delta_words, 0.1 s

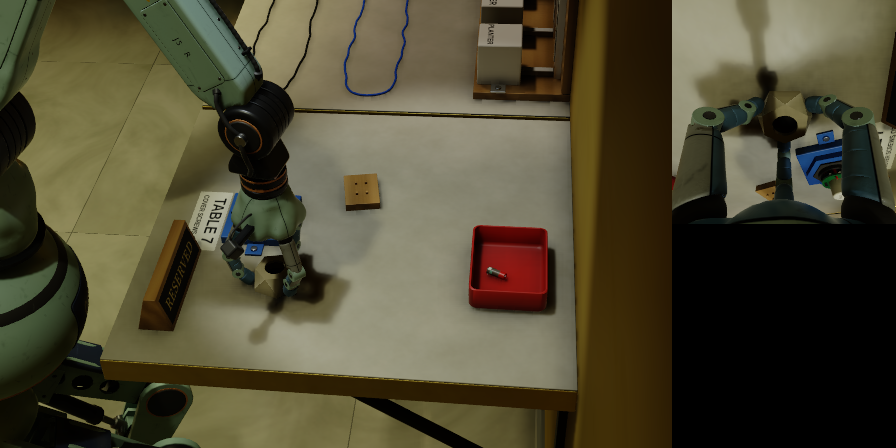R -142 1018 1105, 0 100 0, -55 0 84, 52, tips 0 -33 146, 30 17 146, -29 17 146. Base. Camera 1037, -4 65 76, 100 6 0

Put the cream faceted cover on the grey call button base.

R up 20 close 15t500515495i480489492m519489492 B500500500
